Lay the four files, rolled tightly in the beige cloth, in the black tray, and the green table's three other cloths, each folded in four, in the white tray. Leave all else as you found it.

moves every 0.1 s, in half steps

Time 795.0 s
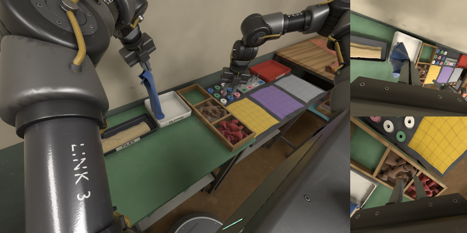C548 R568619395499600500599501487026e624528382 L477585386521592534575463554003e465522297

hold
hold
hold
hold
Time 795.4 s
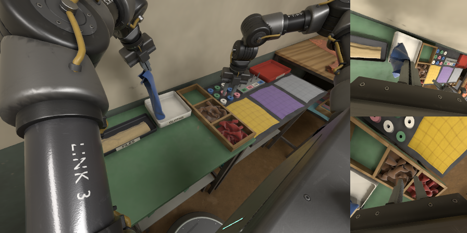C548 R569619396499600500599501487026e624528382 L477585387521592534575463554003e464522297

hold
L516512512501502498500
L533524526502502497500
L547538535503504495500
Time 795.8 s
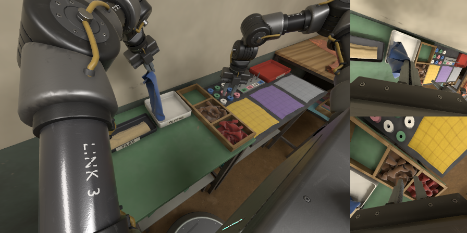C548 R568619395499600500599501487026e624528382 L481588390523591534575461553003e467524299

L548544536507506493500
L538544526507506493500
L519538515507506493500
L511536505507506493500
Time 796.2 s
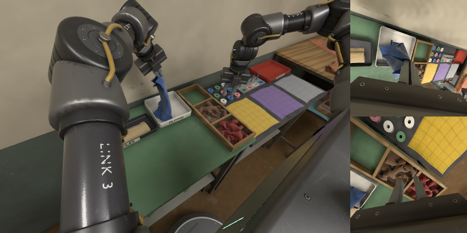C548 R569619396499600500599501487026e625528382 L488598395530588537575455547003e469532303

L510536504507504493500
L515536507505504492500
L519536512504504490500
L524538515504504490500
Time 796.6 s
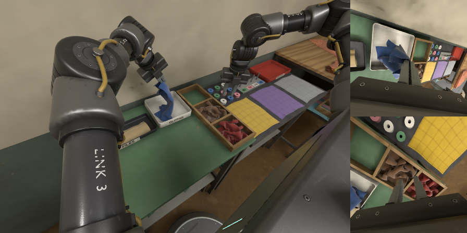C548 R568619396499600500599501487026e624528382 L492605397537585539574448544003e466539304

L526540514504504490500
L525536513504504493500
L523534512504504493500
L519524512
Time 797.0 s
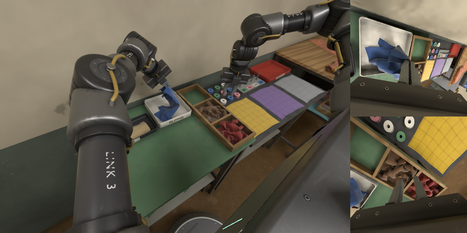C548 R568619396499600500599501487026e625528382 L497613400542582540572443540003e468547306

L512516508500502496500
L507506504
hold
hold
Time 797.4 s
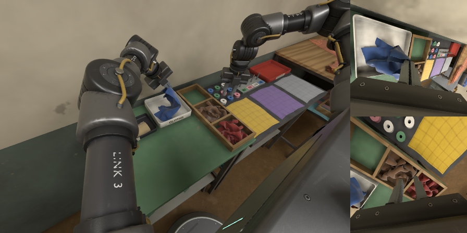C548 R569619396499600500599501487026e624528382 L498614400544581539572442539003e471550307

hold
hold
hold
hold
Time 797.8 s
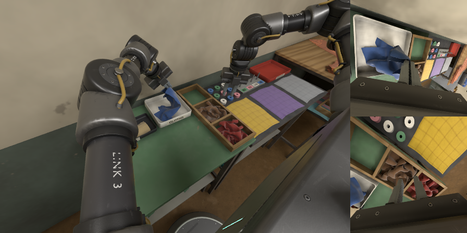C548 R569619396499600500599501487026e624528382 L498614400544581539572442540003e471550307

hold
hold
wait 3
L494490494499500502500
L488476490498498503500
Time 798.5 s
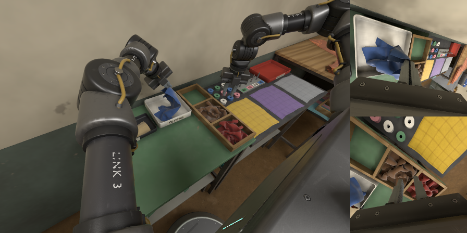C548 R569619396499600500599501487026e624528382 L498614400543581539572443540003e470549307

L479458484498498506500
L472446480496498510500
L464436475494498510500
L463432472494498510500
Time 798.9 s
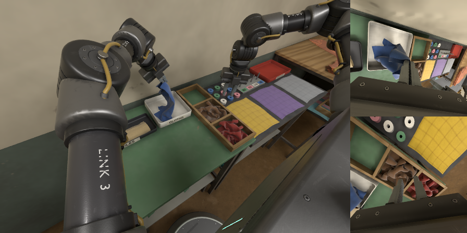C548 R568619396499600500599501487026e624528382 L492603396538585538574448542003e467539304

L462434474494498510500
L464438475495498511500
L466440476495498511500
L467440474496498510500
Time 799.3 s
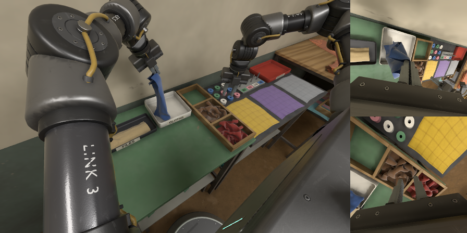C548 R568619396499600500599501487026e624528382 L484590391530589535577456545003e465527300

L467444474496500510500
L465446473496500510500
L462458471497498508500e492458479
L458470469496498507500e486462474
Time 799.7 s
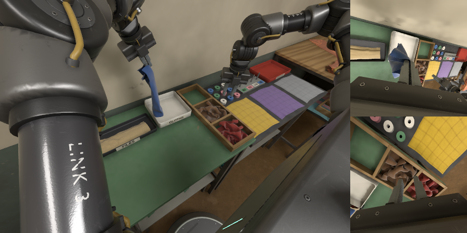C548 R569619396499600500599501487026e624528382 L477579385524591534580462547003e464518295

L451484462496500507500
L444494457494500506500
L439498451494500506500
L439500451494500506500
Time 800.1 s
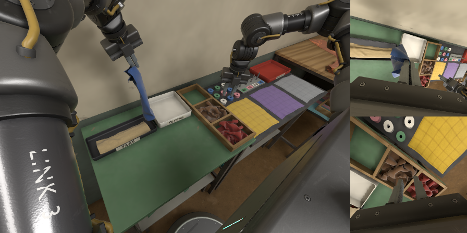C548 R569619396499600500599501487026e625528382 L466577377520593530581467548003e458513289

L448498459497500505500
L464498470498500503500
L482500484
hold
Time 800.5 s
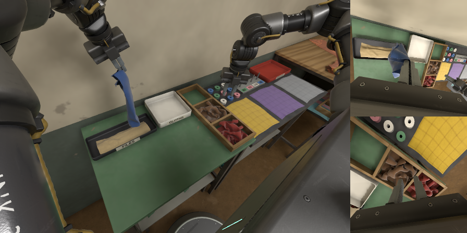C548 R568619395499600500599501487026e625528382 L457577370517594529582470549003e452510284

hold
hold
hold
hold
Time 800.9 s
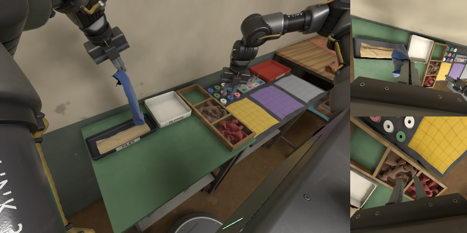C548 R569619396499600500599501487026e625528382 L457577371517594529582470549003e452510284

hold
L507506504
L512516510501500498500
L520528517503500495500
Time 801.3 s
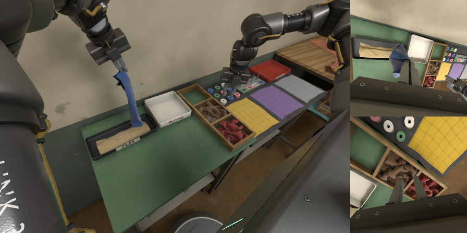C548 R569619395499600500599501487026e624528382 L459578372518594529582469549003e452511285

L527536522504500493500
L532542525507502493500
L535544527507502493500
L534540524505500492500
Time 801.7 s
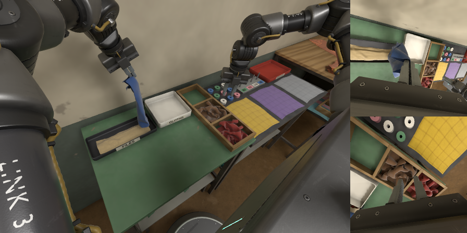C548 R568619396499600500599501487026e624528382 L465587377523592532580464547003e451518288

L533536523505500492500
L528530523506500494500
L528528523504500493500
L528526523504500493500
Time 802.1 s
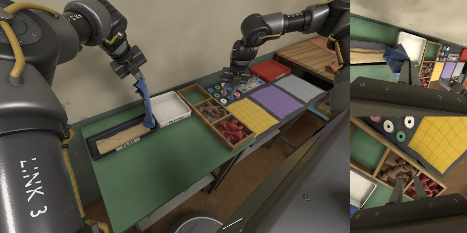C548 R568619396499600500599501487026e625528382 L471594382528589535578458546003e451525292

L529528521504502493500
L531526522504502493500
L528524523503500495500
L527524522503500495500
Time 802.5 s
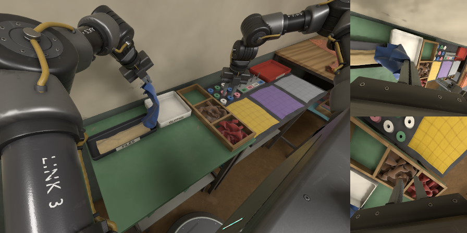C548 R568619396499600500599501487026e625528382 L478599386532587537576453544003e453531295

L528524520504502493500
L528524520504502493500
L528524520504500493500
L528524520503500495500
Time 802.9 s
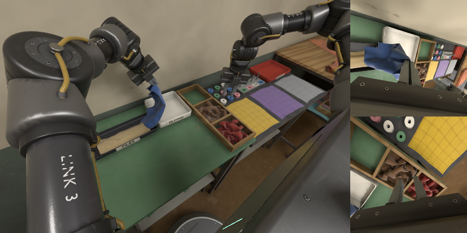C548 R568619396499600500599501487026e625528382 L484605391536585539575449542003e456537299

L528522520503502495500
L528522520503502495500
L529522518503502495500
L527522517503502495500
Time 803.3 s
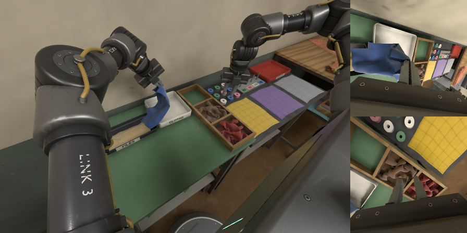C548 R569619396499600500599501487026e624528382 L489610395540583540573445540003e460542302

L529520518504502493500
L526520519504500493500
L526520519503500495500
L529522521503500495500
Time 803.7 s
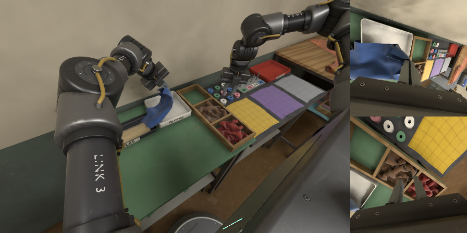C548 R568619396499600500599501487026e624528382 L495614399544580542571441538003e464548304

L532522520503502492500
L534524522504502490500
L533522523504500493500
L532524520504500493500
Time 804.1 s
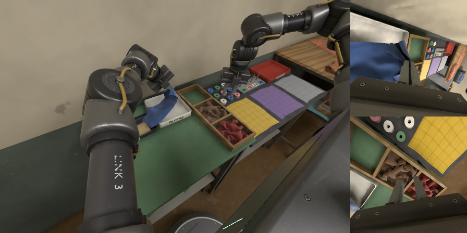C548 R569619396499600500599501487026e624528382 L502619404548576543568436536003e472555308

L532520520504500493500
L529520518504500493500
L524516515503500495500e538530508
L516512512502500497500e522520502
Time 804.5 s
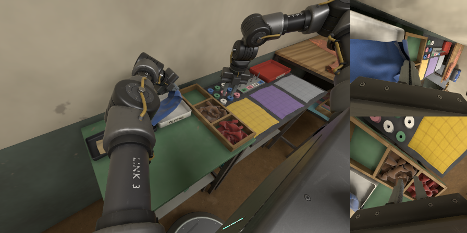C548 R569619396499600500599501487026e624528382 L508623407552573544565432535003e480563309

L509506508502500497500e504510500
L505504503e496504500
Le497502501
L500500500500500500500
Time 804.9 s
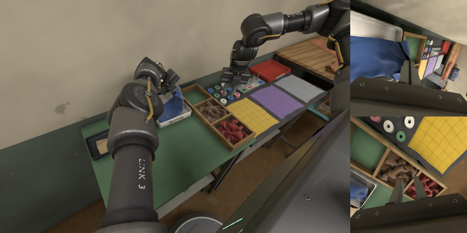C548 R568619396499600500599501487026e624528382 L510624408553572545564431534003e481564309

R500500500
hold
hold
hold
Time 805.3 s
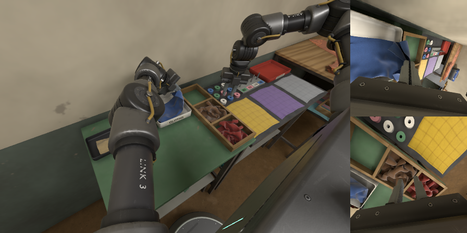C548 R569619396499600500599501487026e624528382 L510624409553572545564431534003e481564310

hold
hold
hold
L506494502504498498500
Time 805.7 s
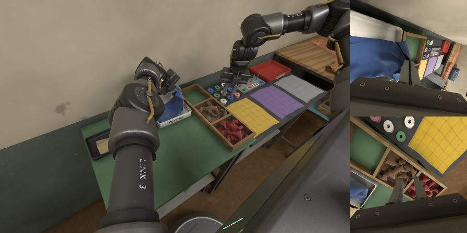C548 R569619396499600500599501487026e624528382 L510624409553572545564431534003e481564310

L511486505506498494500
L516478508511496490500
L521476511514494490500
L520478510513496491500
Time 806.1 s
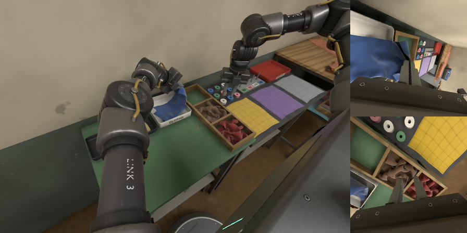C548 R568619396499600500599501487026e624528382 L514620410556565552559425530003e476562308

L515482507510498492500
L510490504
hold
hold
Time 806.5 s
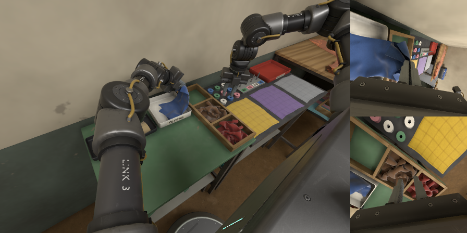C548 R568619396499600500599501487026e624528382 L515618411557561554556422528003e474562308

hold
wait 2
L498500499
hold
hold
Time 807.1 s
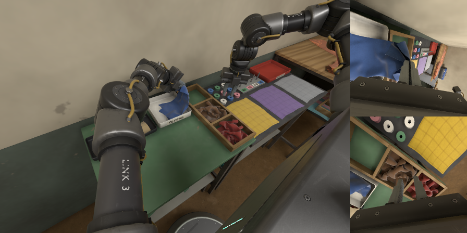C548 R568619396499600500599501487026e624528382 L515618411557561554556422528003e474562308

hold
hold
hold
L498498499
L498484496499498502500
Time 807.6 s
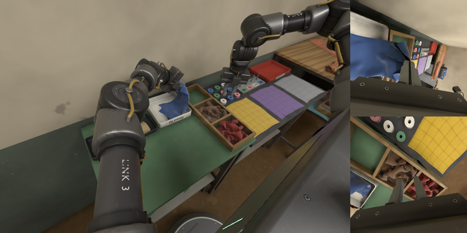C548 R569619396499600500599501487026e624528382 L515618411557561554556422529003e474562308

L497464493497500505500
L495438490495500508500
L496420488491500511500
L495414485490500512500
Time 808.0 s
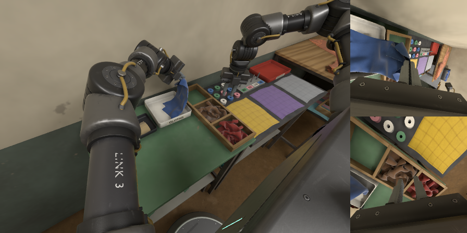C548 R568619396499600500599501487026e624528382 L514605409553568552561428532003e472551307

L497418482490502512500
L500422478489502510500
L503424473489502510500
L507424467489500510500
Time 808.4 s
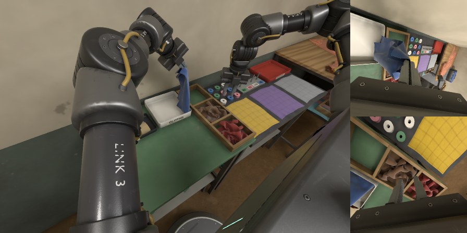C548 R568619396499600500599501487026e624528382 L514588404548575546567435537003e475536306

L513426461490500508500
L516440456490502508500e505432477
L521458452488502507500
L525478450490500505500
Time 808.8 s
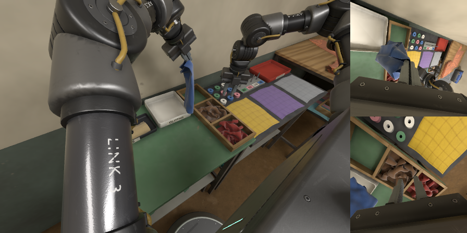C548 R569619396499600500599501487026e624528382 L518577395543581540570442541003e476522301

L532494447492500502500
L539502439492502502500
L542504434490502501500
L542506434490500501500
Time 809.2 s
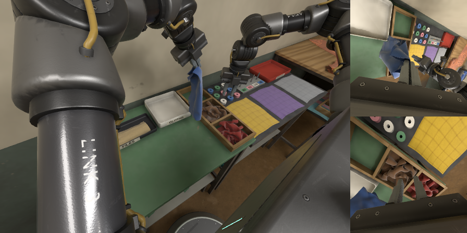C548 R568619396499600500599501487026e624528382 L526577382542583535571445544003e472516297

L540508438492500502500
L533514448
L528522456496500502500
L520536461496500502500
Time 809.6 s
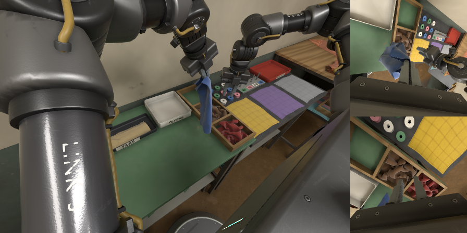C548 R569619396499600500599501487026e624528382 L533581371541585533572448547003e469514295

L517544466496500502500e496506502
L507548474496500502500
L498546477498502503500
L487546480498502503500
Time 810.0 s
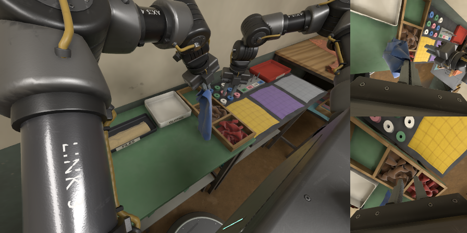C548 R569619396499600500599501487026e624528382 L534591366539587531573450547003e468516296

L476546478
L470544473497500501500
L463546469
L459546467499500502500
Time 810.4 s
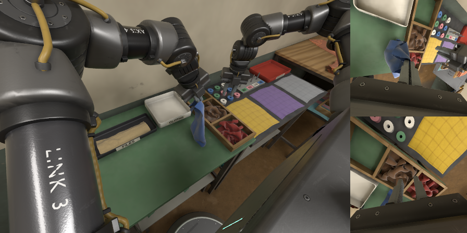C548 R568619396499600500599501487026e624528382 L527601360539587529573452548003e461521295

L458546466
L458544466498500503500
L459544467e465514487
R498498496 L461542468e466514486
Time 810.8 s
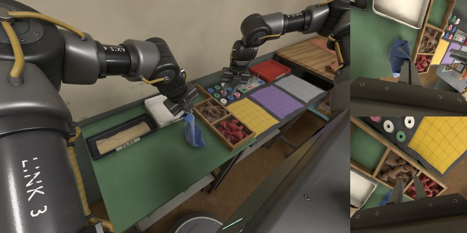C548 R568619396499600500599501487026e624528382 L518611353537588529574453548003e452525292

R495498492500498500500 L463542469499500502500
R490498489498494499500e491492499 L461542468
R487496487497492501500e488490500 L461542468499500502500
R483496482499490502500 L461540468499500502500
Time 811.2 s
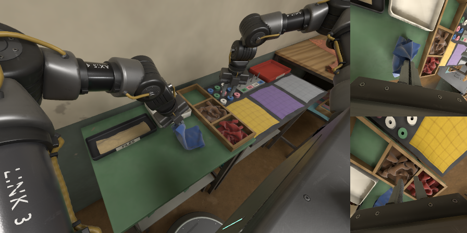C548 R566619393499600499600501491026e623527382 L510620347536589528575454548003e445529289

R483496478498490503500 L459542467
R480498475498488503500 L459540467499500502500
R477496476496488502500 L459538467
R476498475497486501500 L460536470499500502500
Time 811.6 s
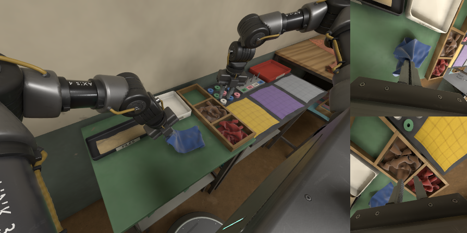C548 R562618388497600497600503500026e621526382 L501628340535589528575455549003e437534285

R474498474498486503500 L460536470498500503500
R472500470498486503500 L461534468
R470500469498484503500e481512507 L463530469e475514477
R465504466500482504500 L462530471499500502500e475512477
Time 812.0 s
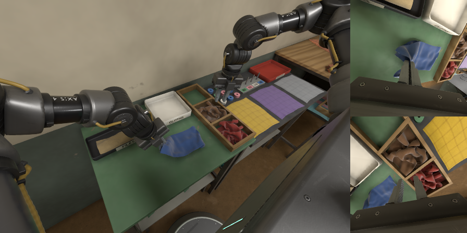C548 R555618382495600496599505511026e616527383 L493635334534590527576457549003e431538280

R461506461500480504500 L462530471e475514477
R456506458499480502500 L462530471497500501500
R451508457500478504500 L460528470
R453510455500478504500 L461524472499500502500
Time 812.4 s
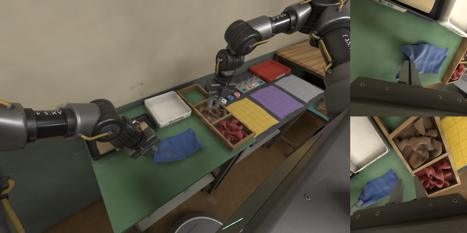C548 R546620374494600495596507526026e608527385 L485641328534591526576458550003e425542275

R454510457500478504500 L463524472498500503500
R456512458500480504500 L465522473e474520469
R457514460500482504500 L462520474498500503500e470528465
R453520458498482503500 L457520470497500505500
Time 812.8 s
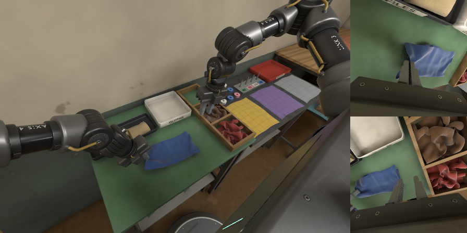C548 R538622366492599494592510539026e597528385 L478645323532592525577460550003e419546269

R451526454500480504500 L456520469497500505500
R453530455500480504500 L456520469497500505500e480516468
R457528460500482504500 L461516472495500504500e480522468
R467524470500488504500 L469512478495500504500e486518477
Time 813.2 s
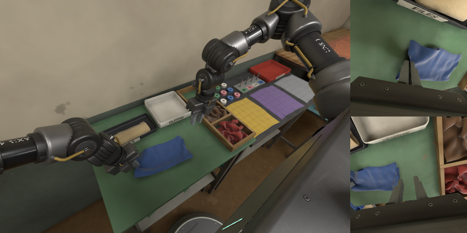C548 R527629356490599492584512552026e585532385 L468649316529593522578464551003e415550262

R478516479501492503500 L478508486497500505500e493506488
R490508489499496502500 L490504494e498500496
hold
hold
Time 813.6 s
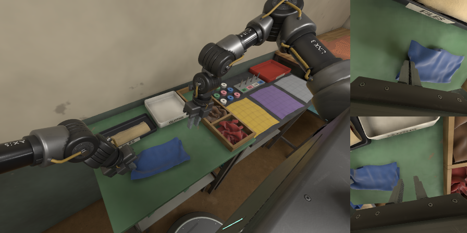C548 R525630354489599492583514554026e581534385 L466650315527594521579466552003e414551260

hold
hold
R491510492502504497500
R480522483503510495503
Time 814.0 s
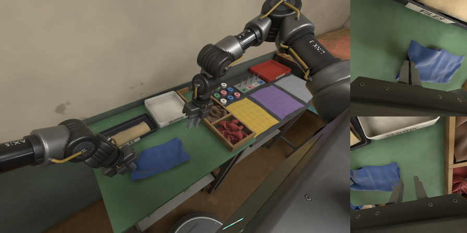C548 R523632353490599493584512552026e579534384 L466650315527594521579466552003e414551260

R468534472505516492500
R460542465506518490500e410516471
R462544464506518490500e412524470
R470542469505516492500e427528473
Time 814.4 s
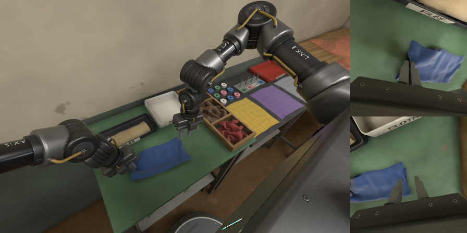C548 R516640346497600497591504542029e562539380 L465650315527594521579466552003e414551260

R479538477504514493500
R485538483505512496500
R489530488504510498500
R492522490
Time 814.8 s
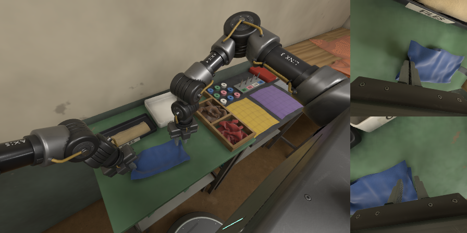C548 R512648343500600500594500534029e553545376 L466650315527594521579466552003e414551260

R497512493501502498500
R500504500500502500500
hold
R500498500
